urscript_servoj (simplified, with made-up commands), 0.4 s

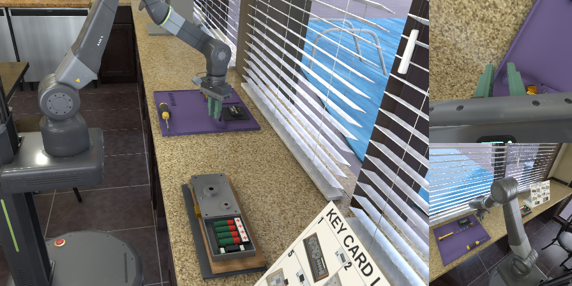R joints -9 39 84 0 56 -22, 571 17 959, 0 0 -100, -52 86 0, 20. Torso joints 481. Base. Camera 261 -1140 1544, 23 83 -51, 97 -24 5
servoj([-0.1616, 0.6882, 1.4724, -0.0037, 0.9807, -0.3796])
rq_move(209)
set_torso([0.481])
set_base([0.000, 0.000, 0.0000])

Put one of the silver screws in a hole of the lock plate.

servoj([-0.3234, 0.7596, 1.3442, 0.0060, 1.0388, -0.4515])
set_base([0.000, 0.000, -0.0001])
